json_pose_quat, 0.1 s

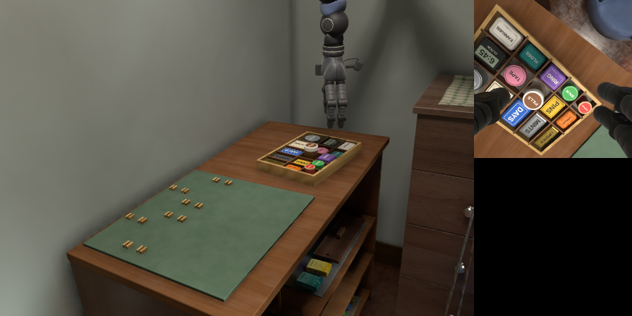R 528 -334 182, 0 0 -100, -35 94 0, 99, tips 0 -62 176, 15 60 178, -15 60 178. Camera 321 902 597, 36 -84 -40, -93 -36 -7
{"arm": {"position": [0.528, -0.334, 0.182], "rotation": [0.002, -0.178, 0.984, -0.002], "gripper": 0.099, "thumb": [0.000, -0.062, 0.176], "index": [0.015, 0.060, 0.178], "middle": [-0.015, 0.060, 0.178]}}

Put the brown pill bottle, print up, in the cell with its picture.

{"done": true}
